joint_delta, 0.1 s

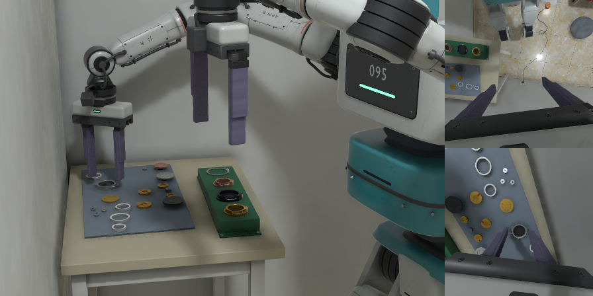R joints -59 121 30 66 -60 68 -53, 483 -550 842, 0 0 -100, 72 -70 0, 60. L joints 117 6 -88 73 -65 102 -109, 440 -16 1088, 0 0 -100, 0 100 0, 128. Torso joints 308. Base. Camera 902 1015 1414, -39 -87 -31, -91 42 -1

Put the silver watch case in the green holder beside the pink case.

R484513474494527468489500 L500500500501500499501500 B500500500
